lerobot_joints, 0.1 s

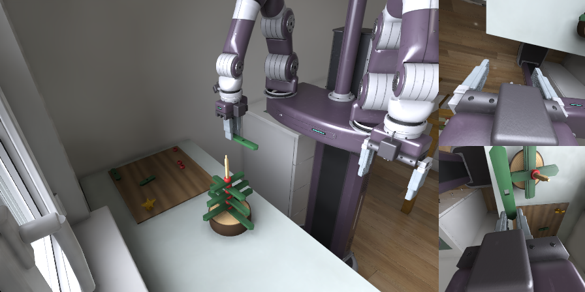R joints -16 16 7 124 0 33 -79, 364 -102 1083, 0 0 -100, 100 8 0, 21. L joints 35 -3 19 124 0 40 -35, 281 347 1120, 0 0 -100, 0 -100 0, 94. Torso joints 805. Base. Camera 842 544 1529, -47 -71 -52, -81 58 -6
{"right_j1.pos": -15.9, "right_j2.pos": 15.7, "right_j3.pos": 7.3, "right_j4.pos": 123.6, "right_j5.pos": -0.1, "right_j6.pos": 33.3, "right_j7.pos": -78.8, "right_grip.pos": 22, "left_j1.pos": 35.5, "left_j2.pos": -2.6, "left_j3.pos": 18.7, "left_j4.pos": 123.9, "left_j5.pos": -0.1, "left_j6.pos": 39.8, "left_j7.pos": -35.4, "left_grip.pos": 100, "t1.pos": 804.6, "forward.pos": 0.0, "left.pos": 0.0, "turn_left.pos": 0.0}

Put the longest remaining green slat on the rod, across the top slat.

{"right_j1.pos": -14.9, "right_j2.pos": 20.3, "right_j3.pos": 6.1, "right_j4.pos": 117.2, "right_j5.pos": -0.1, "right_j6.pos": 36.2, "right_j7.pos": -79.8, "right_grip.pos": 13, "left_j1.pos": 35.5, "left_j2.pos": -2.6, "left_j3.pos": 18.7, "left_j4.pos": 123.9, "left_j5.pos": -0.1, "left_j6.pos": 39.8, "left_j7.pos": -35.4, "left_grip.pos": 100, "t1.pos": 804.6, "forward.pos": 0.0, "left.pos": 0.2, "turn_left.pos": 0.0}
